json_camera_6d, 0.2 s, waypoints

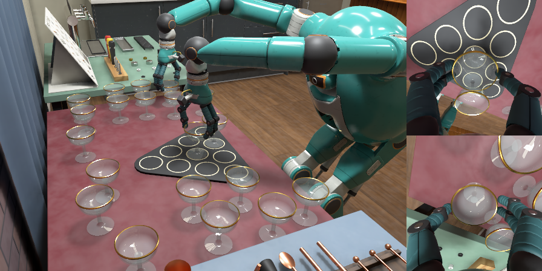R -139 -209 1342, -1 87 48, -58 39 -71, 81, tips 0 -49 146, 12 50 147, -12 49 147. L -18 -21 994, -1 87 49, -79 -31 53, 72, tips 0 48 145, 12 -41 147, -12 -42 147. Base. Camera 1290, 1 -87 -49
{"right": {"position": [-0.139, -0.209, 1.342], "rotation": [0.814, 0.290, -0.504, -0.581, 0.389, -0.715], "gripper": 0.081, "thumb": [0.000, -0.049, 0.146], "index": [0.012, 0.050, 0.147], "middle": [-0.012, 0.049, 0.147]}, "left": {"position": [-0.018, -0.021, 0.994], "rotation": [-0.615, 0.384, -0.689, -0.789, -0.311, 0.531], "gripper": 0.072, "thumb": [0.000, 0.048, 0.145], "index": [0.012, -0.041, 0.147], "middle": [-0.012, -0.042, 0.147]}, "base": [0.000, 0.000, 0.000]}

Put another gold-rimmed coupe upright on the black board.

{"right": {"position": [-0.139, -0.209, 1.342], "rotation": [0.813, 0.290, -0.504, -0.581, 0.389, -0.715], "gripper": 0.067, "thumb": [0.000, -0.045, 0.146], "index": [0.012, 0.044, 0.147], "middle": [-0.012, 0.044, 0.147]}, "left": {"position": [-0.018, -0.021, 0.994], "rotation": [-0.615, 0.384, -0.689, -0.789, -0.311, 0.531], "gripper": 0.076, "thumb": [0.000, 0.050, 0.145], "index": [0.012, -0.044, 0.147], "middle": [-0.012, -0.044, 0.147]}, "base": [0.000, 0.000, 0.000]}
